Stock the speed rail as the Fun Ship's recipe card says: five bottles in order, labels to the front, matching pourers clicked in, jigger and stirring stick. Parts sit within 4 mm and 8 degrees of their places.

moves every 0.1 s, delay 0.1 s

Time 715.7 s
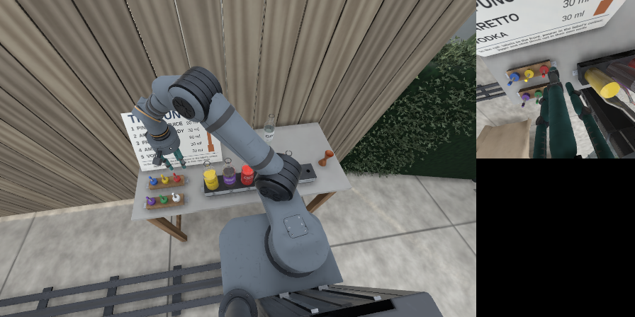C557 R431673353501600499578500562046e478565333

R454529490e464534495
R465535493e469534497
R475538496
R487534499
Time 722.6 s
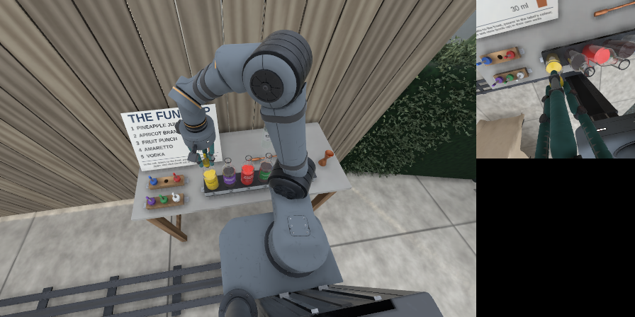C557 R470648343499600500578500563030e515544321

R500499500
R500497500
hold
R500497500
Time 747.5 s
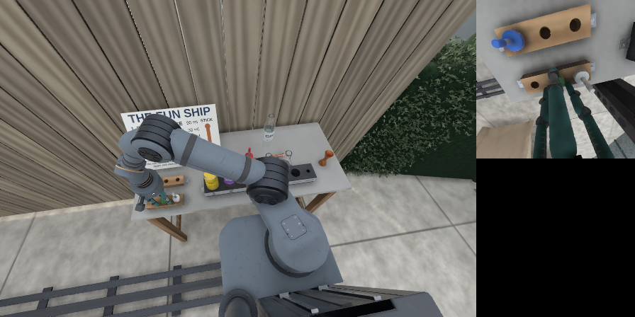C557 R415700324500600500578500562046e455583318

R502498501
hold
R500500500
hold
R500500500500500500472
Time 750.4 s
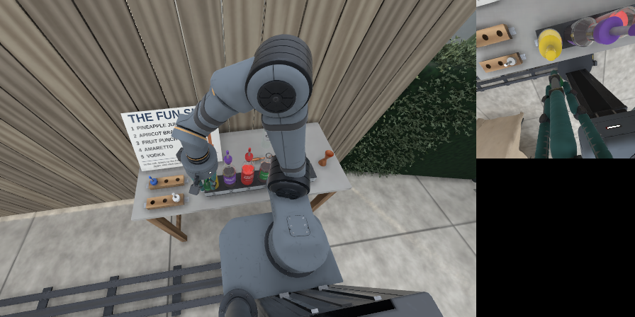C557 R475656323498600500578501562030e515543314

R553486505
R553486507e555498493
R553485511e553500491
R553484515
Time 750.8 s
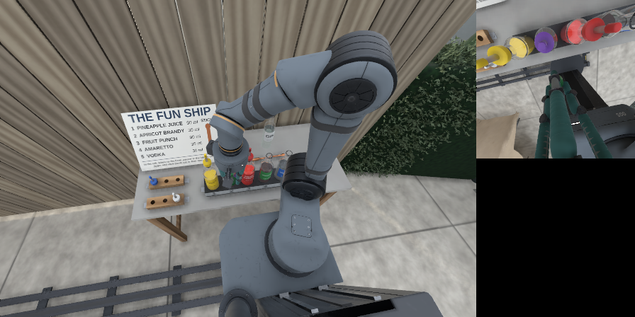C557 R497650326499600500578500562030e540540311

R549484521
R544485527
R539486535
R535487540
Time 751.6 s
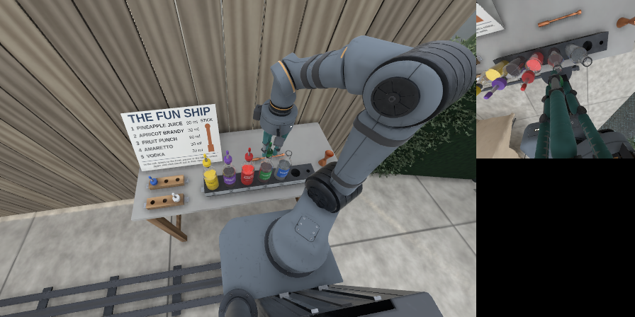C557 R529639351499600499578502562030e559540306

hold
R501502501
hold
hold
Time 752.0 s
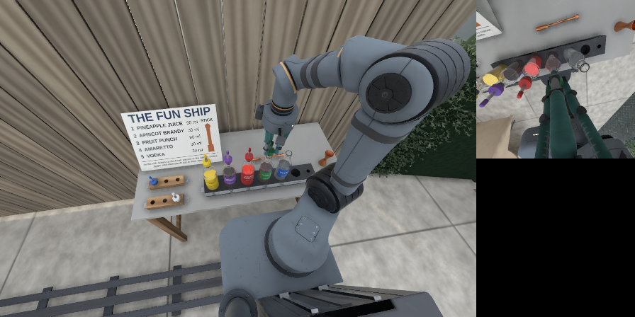C557 R530641352499600500578501562030e558540308

hold
R499502500
R499505500
R499506500e501502505
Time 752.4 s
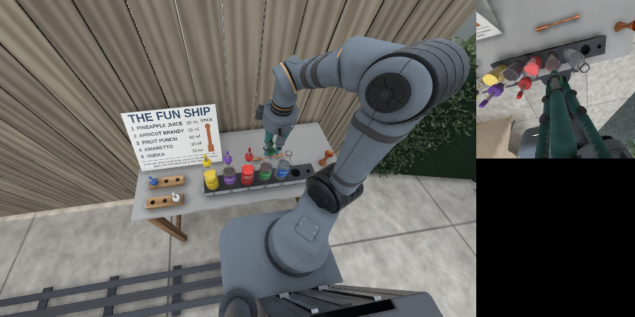C557 R530642352499600500578501562030e558541308

R500505501
R501505500
R500506500
R499506500
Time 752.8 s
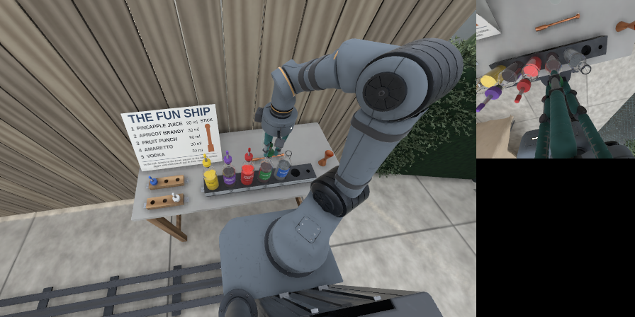C557 R530645353499600500578501562030e558541310

R500505500
R500505499
R500506499
R500506500
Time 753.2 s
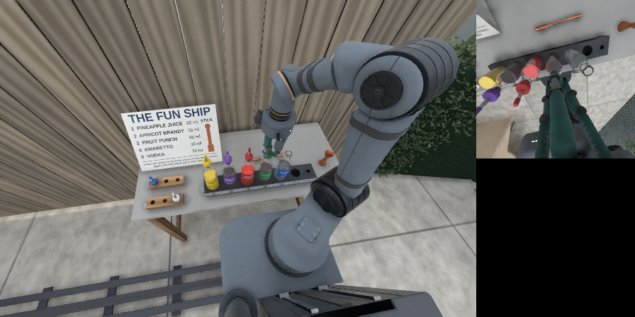C557 R530647352499600500578501562030e557541311

R500505500
R500507500
R500510500
R500500501500500500500
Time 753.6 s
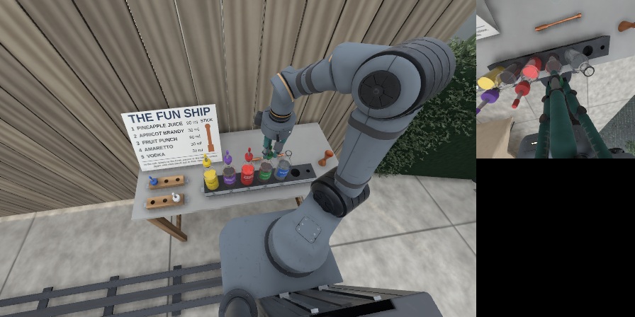C557 R530648353499600500578500562030e557542312

hold
hold
hold
hold
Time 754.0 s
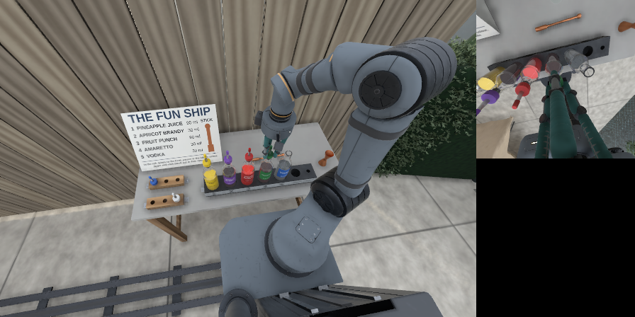C557 R530648353499600500578501562030e557542311

hold
R500498500499500500500
R500497499
hold
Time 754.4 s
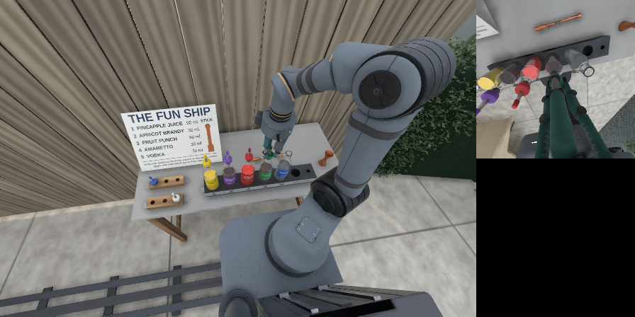C557 R530648352499600499578501562030e557542311

R499497500
hold
R500498500
hold
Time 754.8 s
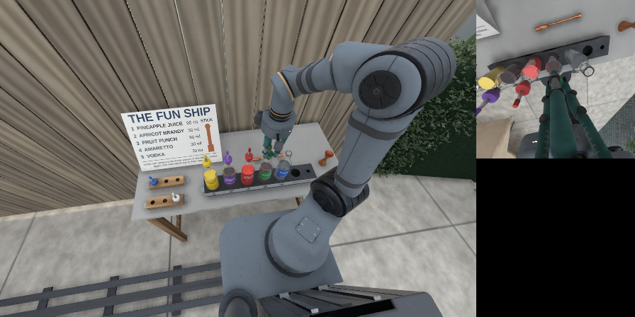C557 R530647352499600499578501562030e557542311

R500498499500500500516
R500500499
R500502500
hold
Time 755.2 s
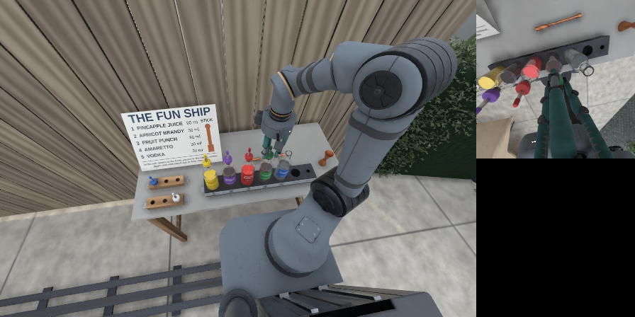C557 R530647352499600500578501562042e557541311

hold
hold
hold
hold
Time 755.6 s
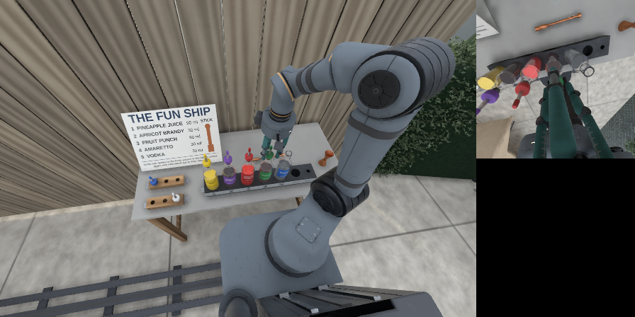C557 R530648353499600499578501562046e557542311

R500497500
R500483500
R498469500
R490461501
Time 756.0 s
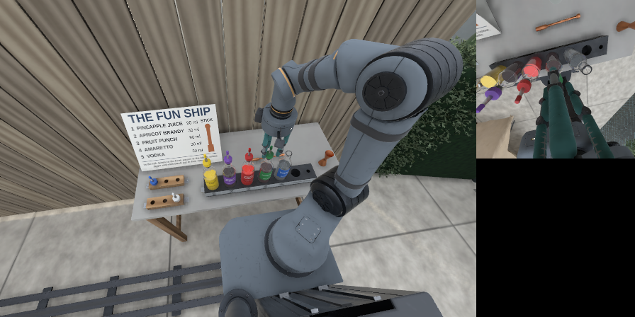C557 R530643352499600500578501562046e558541310

R479461504
R464471507
R453484508
R447496508
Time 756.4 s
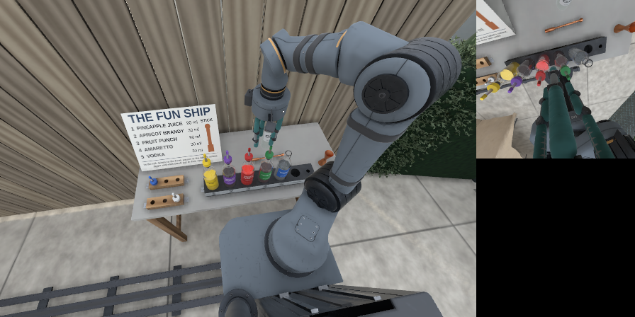C557 R519629354499600500578501562046e556541309

R446505508
R446511509
R447514509
R448516508
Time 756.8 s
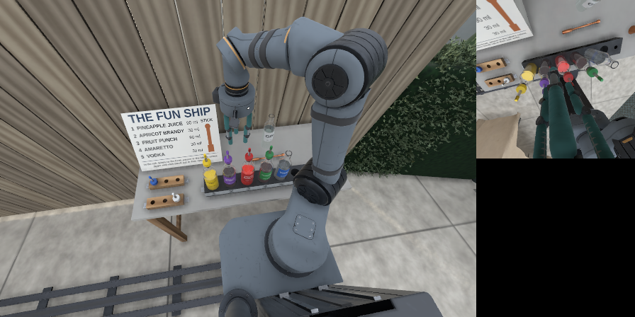C557 R496631358500600499578501562046e540543319

R448517507
R448517507
R448518507
R449520505
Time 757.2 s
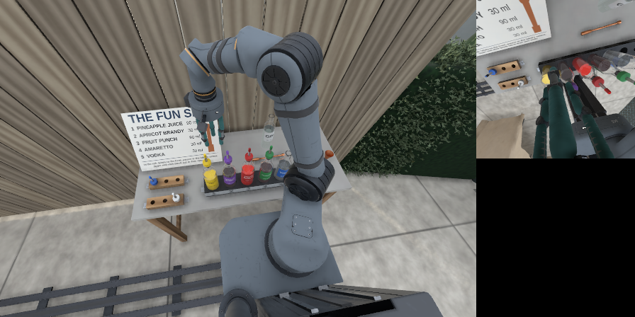C557 R474638361500600499578500562046e522548328

R450522503
R452525500e461523510
R453528496
R454529492
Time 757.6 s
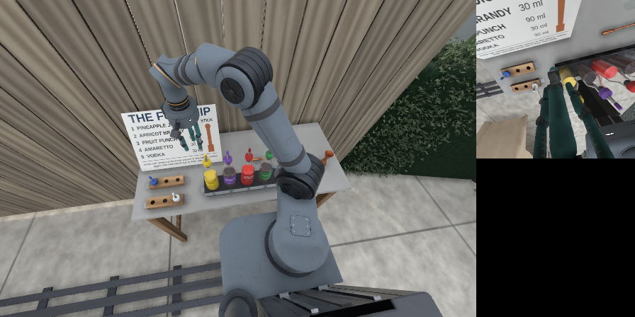C557 R453648361501600499578500562046e503556333

R454529489
R454529487501499501500
R454527487
R453525487
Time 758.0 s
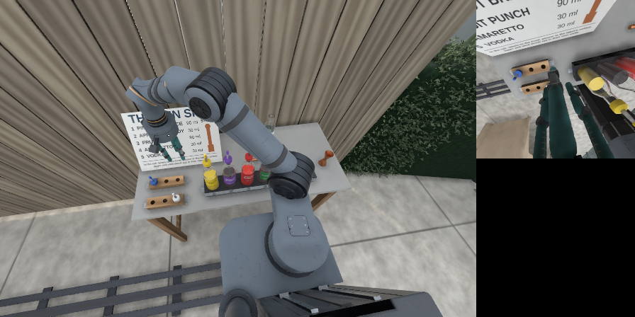C557 R433660356501600499578500563046e485566334

R453525488
R454527488
R455530488
R458534488
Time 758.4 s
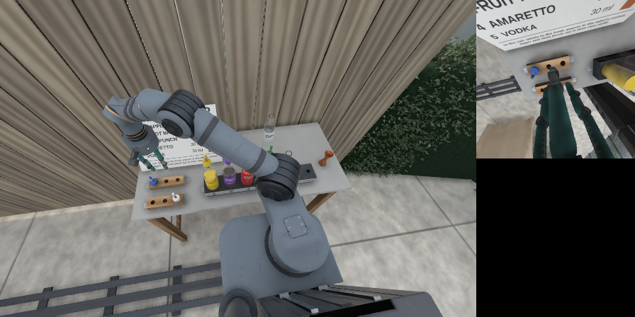C557 R413671351501600499578500563046e467578332

R463538490
R473541493
R484541496
R492535499
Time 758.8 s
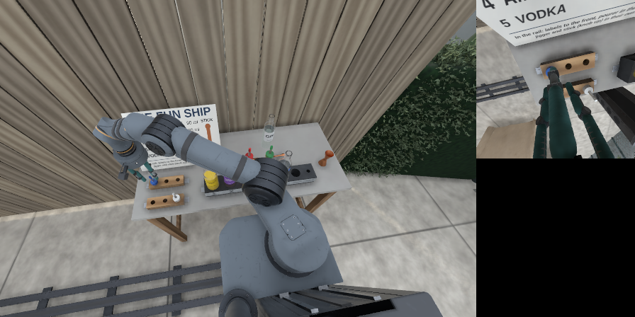C557 R400688347501600499578500563046e453594329

R498526501
R500521501
R500518501
R499510500
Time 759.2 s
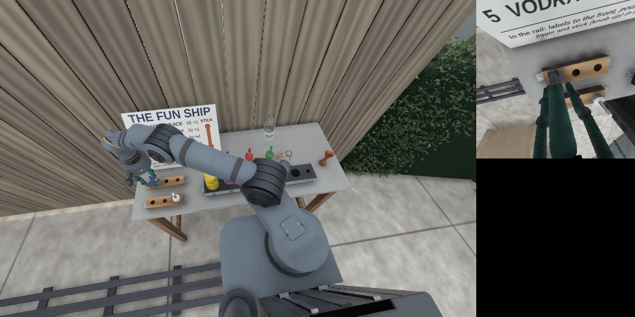C557 R399699346501600499578500563046e450602329

R500503500
hold
hold
R499500500500500500472
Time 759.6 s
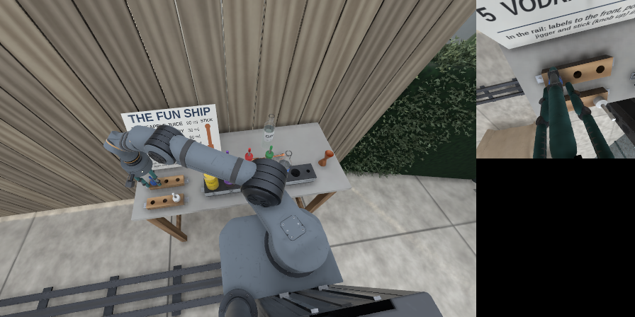C557 R399700347500600500578500563046e450604329

hold
hold
hold
hold
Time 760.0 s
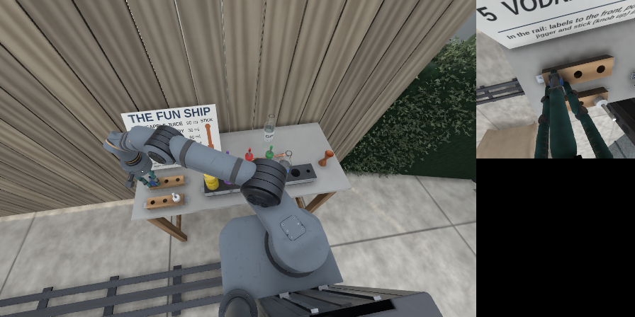C557 R398700347500600500578500563032e450604329

hold
hold
hold
R501498499
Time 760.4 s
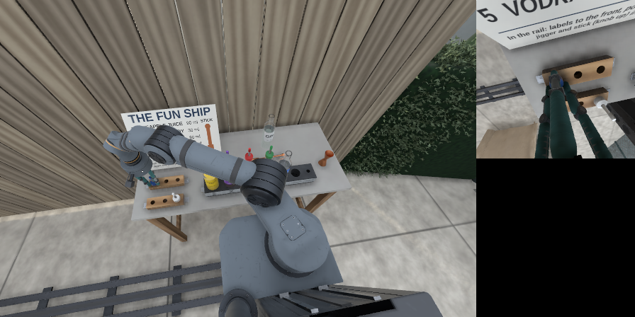C557 R398700347500600500578500563030e450604329

R501486499e505494500
R504472500e507484501
R516463505
R529462510
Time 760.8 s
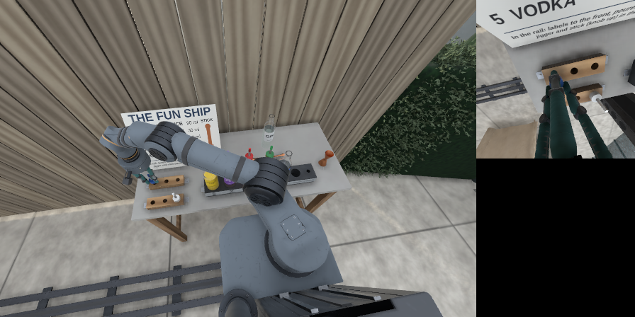C557 R400692347500600500578500563030e452601329

R540466514
R545471516
R547476517
R549478516
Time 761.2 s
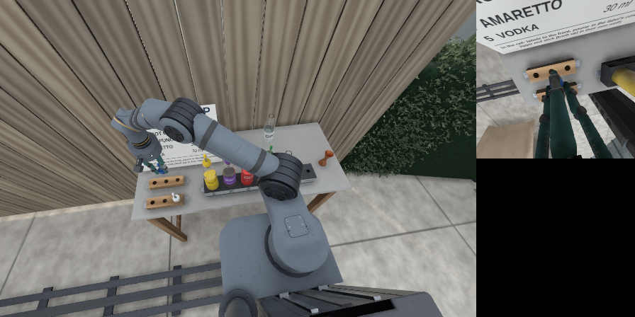C557 R416678353499600500578501563030e466584333

R550479517
R550479517
R550479516
R550479515
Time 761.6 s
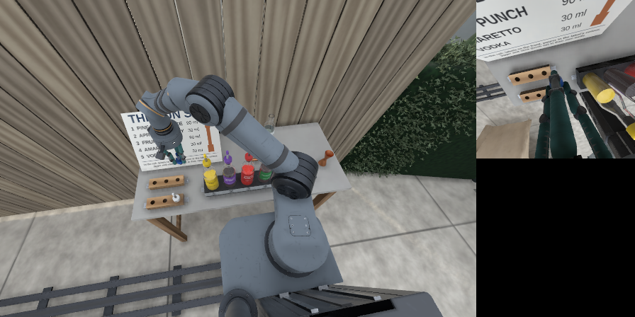C557 R438669360499600500578501563030e484572336

R550478515
R550477514
R549476513
R549475512
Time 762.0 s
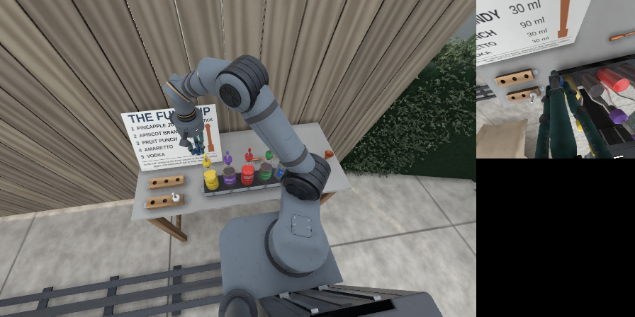C557 R459659366499600500578501563030e502562337

R549475511
R550474510
R550475507
R551476504
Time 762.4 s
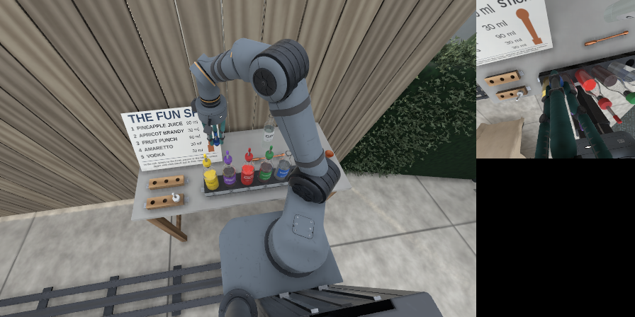C557 R480648370499600500578501563030e519553335

R551477500
R552478497
R552480494
R552481491
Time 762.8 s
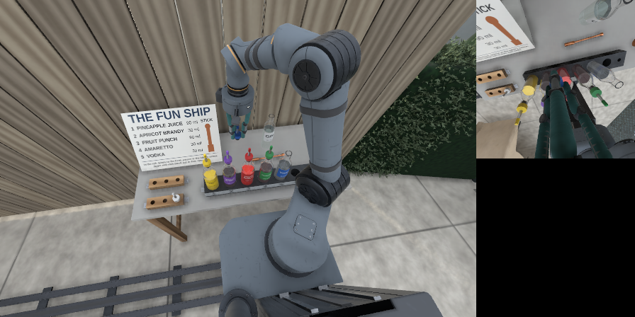C557 R502639370499600500578501563030e536546328

R553482488
R552483486
R553486484
R552489484
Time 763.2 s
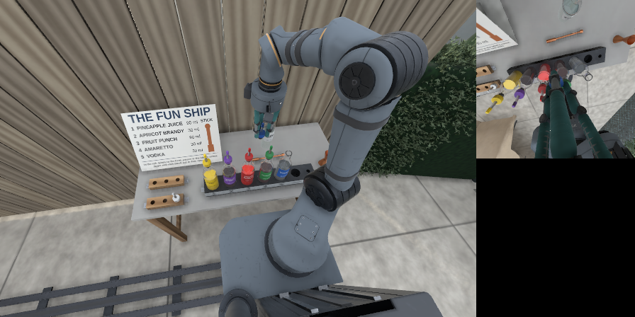C557 R524631364499600500578501563030e552542317

R552496484
R550506484
R540519487e518500487
R526528491
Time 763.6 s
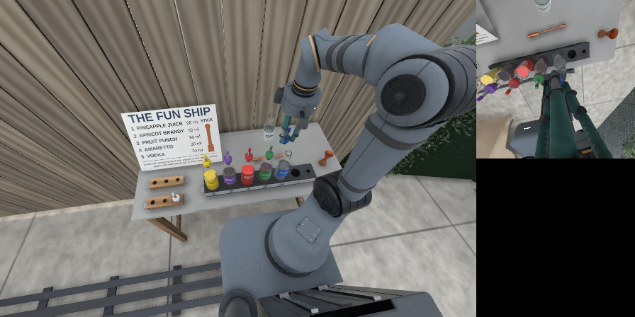C557 R545631358499600500578501563030e563540305

R513528495
R504521499
R500511500
hold
